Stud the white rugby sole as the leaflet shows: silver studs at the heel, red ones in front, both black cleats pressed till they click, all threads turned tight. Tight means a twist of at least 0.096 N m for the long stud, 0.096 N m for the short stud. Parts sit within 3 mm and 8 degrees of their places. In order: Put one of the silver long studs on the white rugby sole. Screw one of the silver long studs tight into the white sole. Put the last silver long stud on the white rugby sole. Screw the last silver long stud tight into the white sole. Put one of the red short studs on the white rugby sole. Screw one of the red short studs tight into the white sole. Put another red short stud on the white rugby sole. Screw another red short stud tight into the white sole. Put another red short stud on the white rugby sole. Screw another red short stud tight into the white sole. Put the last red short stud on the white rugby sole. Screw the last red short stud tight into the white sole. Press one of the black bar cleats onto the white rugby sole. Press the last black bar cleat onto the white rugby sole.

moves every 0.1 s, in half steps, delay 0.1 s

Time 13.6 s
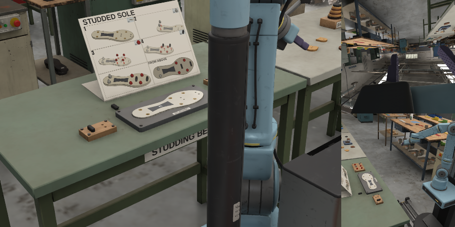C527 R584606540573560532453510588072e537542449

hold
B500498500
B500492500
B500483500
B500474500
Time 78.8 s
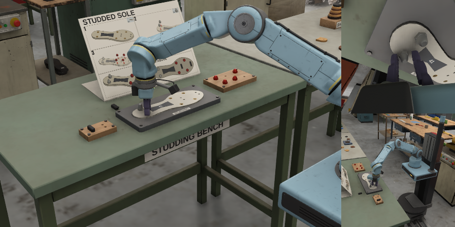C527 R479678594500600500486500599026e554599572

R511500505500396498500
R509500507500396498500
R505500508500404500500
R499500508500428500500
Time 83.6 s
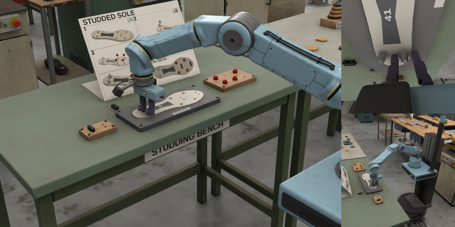C527 R477678599500600500585500447026e545603562

R497498488500392500500
R501500488500390500500
R503500488500388500500
R505500489500388500500
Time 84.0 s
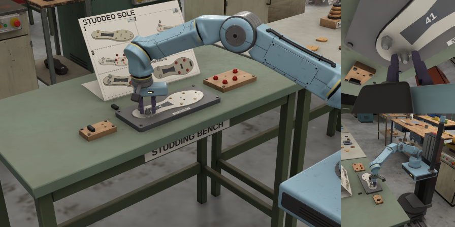C527 R476678597500600500596500527026e547602565

R507500491500390500500e516492521
R509500493500390500500e516494522
R510498495502392500500e516494521
R510500495502394500500e516494519
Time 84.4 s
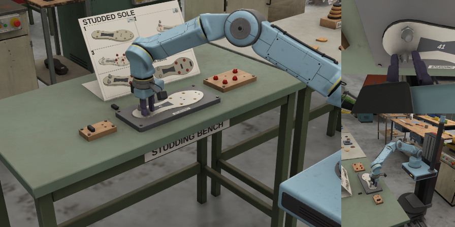C527 R478678595500600500544500590026e551600570

R510500499500394500500
R512500501500394500500
R513500505500394500500
R511500505500394500500
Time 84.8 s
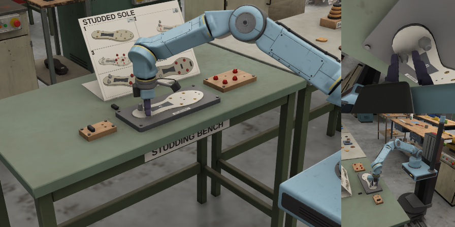C527 R480678595500600500475500597026e554599573

R507502507500398498500
R505500508500408498500
R499500508500428500500
R495500507500456500474
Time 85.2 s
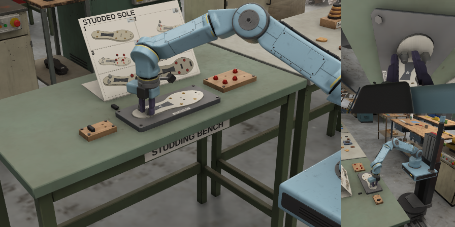C527 R482678596500600500411500546026e556601577

R496500504500480500500
hold
hold
hold
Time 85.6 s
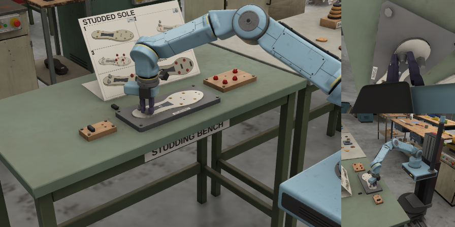C527 R481678597500600500406500533016e556601577

hold
R500500498500514500500
R498500496500550500500
R497500494500580500500
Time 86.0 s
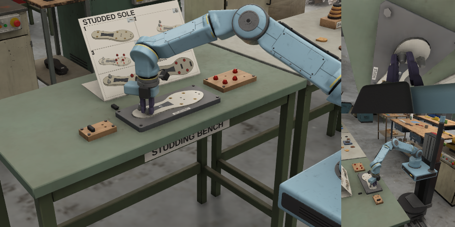C527 R481678597500600500407500537016e556601577

R495500494500594502500e495494490
R493500495500600502500
R494500497500602500500
R494500497500604500500
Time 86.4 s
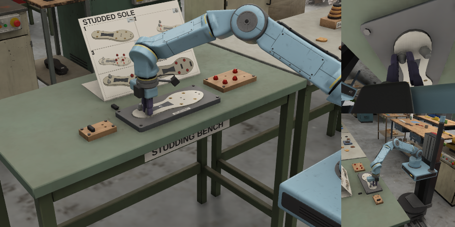C527 R480678596500600500460500592016e553600573

R492500499500604500500
R492500501500604500500
R492500503500606500500
R494500505500608500500
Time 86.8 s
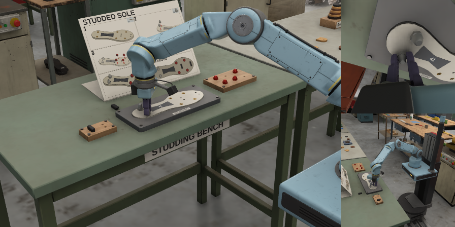C527 R478678596500600500538500592016e550600569

R494500505500610500500
R495500507500610500500
R497500506500610500500e491504489
R499500508502610500500
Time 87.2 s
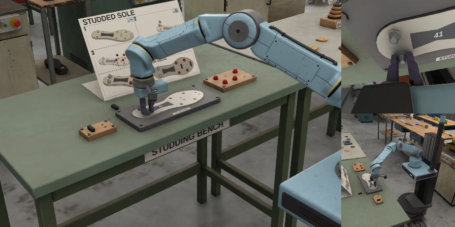C527 R477678597500600500590500543016e548601566

R501500508502610500500
R501500508500610500500
R503500508500610500500
R505500506500610500500
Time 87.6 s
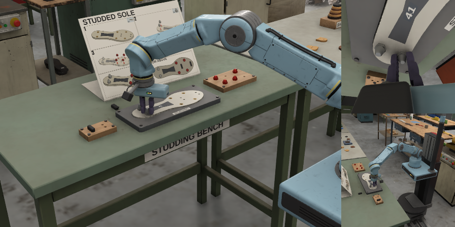C527 R477678598500600500592500461016e546602563

R506500503500608502500
R506500503500596500500
R506500503500574500500
R502500502502542500500
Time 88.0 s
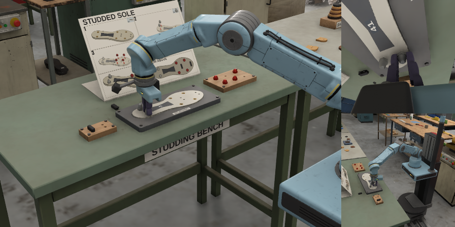C527 R478678599500600499537499407016e544601559

hold
R500500500
hold
R500500500500500500510
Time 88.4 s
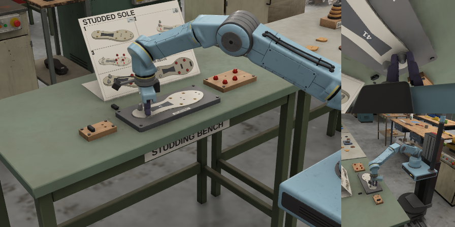C527 R479678600500600500519500402016e544601558

hold
hold
hold
R500500500500496500500
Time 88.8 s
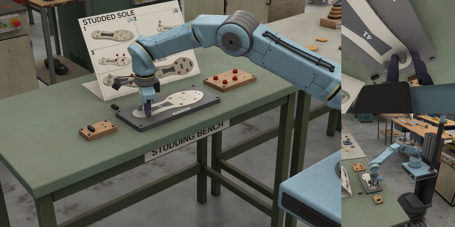C527 R479678600500600500519500402026e544601558

R498500504500478500500
R495500507500456500500
R492500501500428500500
R490500497500404500500
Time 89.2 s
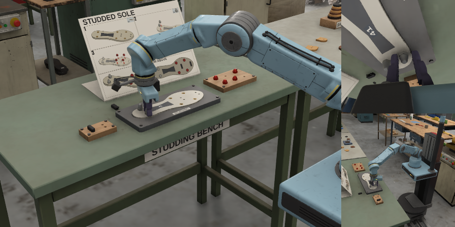C527 R478678600500600500542500409026e544602560

R491500493500396500500
R493502493500394500500e510502519
R497500490500392500500e510500521
R497500488500388500500
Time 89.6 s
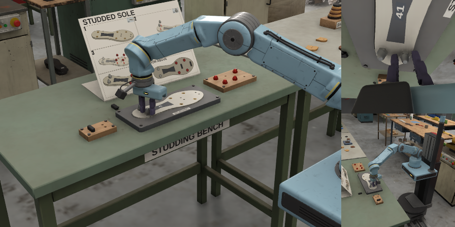C527 R476678599500600500590500457026e545603563

R499500488500388500500
R503500488500388500500
R507500489500390500500
R507500489500390500500
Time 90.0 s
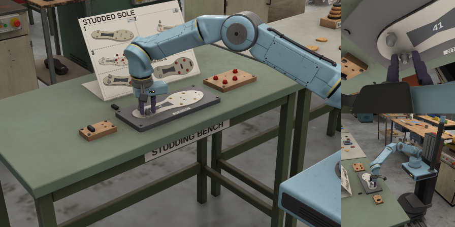C527 R476678596500600500587500549026e548601567

R509500493502390500500
R510500495502392500500
R510498497500394500500
R510500499500394498500
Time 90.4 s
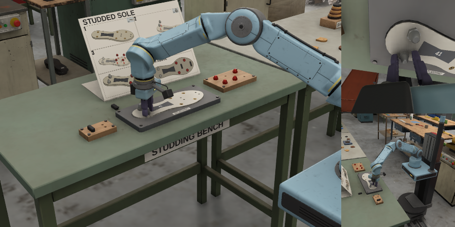C527 R478678595500600500522500597026e552600570

R512500501500394498500
R510500503500396500500e519502528
R511500507500396500500
R509500509500398500500
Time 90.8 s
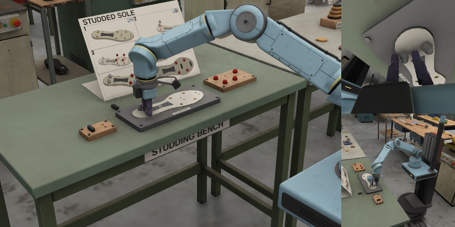C527 R481678595500600500445500583026e555600575

R505500506498410500500
R499500506498432500500
R495500507500458500474
R496500504500482500500
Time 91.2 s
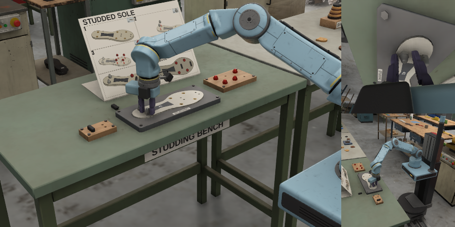C527 R481678597500600500407500537026e556601578

R500502502500496500500
hold
hold
hold
